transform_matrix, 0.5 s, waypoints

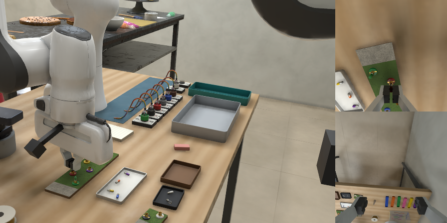R 694 -360 241, 0 0 -100, 0 -100 0, 80. L 228 -36 34, -2 -4 -100, -94 33 0, 4. Camera 575 -658 444, -21 90 -37, 97 25 7
right matrix: 1.000 0.000 0.000 0.694 0.000 -1.000 0.000 -0.360 0.000 0.000 -1.000 0.241; gripper: 0.080
left matrix: -0.334 -0.942 -0.016 0.228 -0.942 0.334 -0.042 -0.036 0.045 0.001 -0.999 0.034; gripper: 0.004

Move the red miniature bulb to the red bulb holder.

right matrix: 1.000 0.000 -0.001 0.694 0.000 -1.000 0.000 -0.360 -0.001 0.000 -1.000 0.240
left matrix: -0.530 -0.848 -0.025 0.229 -0.847 0.530 -0.038 -0.035 0.045 0.001 -0.999 0.030
